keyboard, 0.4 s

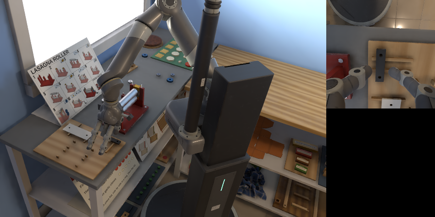R -155 953 1006, 0 100 0, -45 0 -89, 31, tips 0 -29 176, 30 124 157, 0 26 178, -30 125 157. Base. Camera 1870, 5 62 79, 100 -8 0

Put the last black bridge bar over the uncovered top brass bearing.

> f21 x1
